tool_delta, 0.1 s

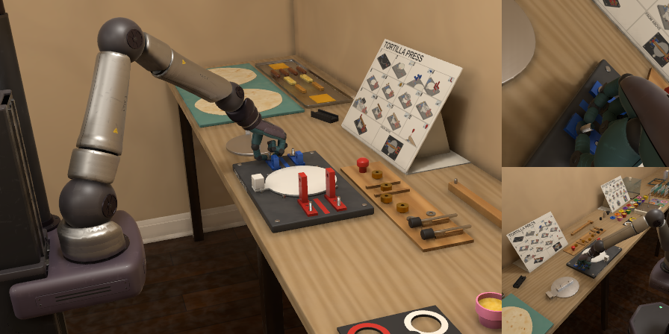R 9 658 1607, 0 100 0, 91 0 42, 7, tips 17 31 107, 18 61 108, 6 45 65, -10 42 58, -22 41 52. Base. Camera 682, -3 39 92, 100 7 0

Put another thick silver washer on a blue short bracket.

R500500500500500500498t500501499i500499499m500500500r500499500l501499501 B500500500
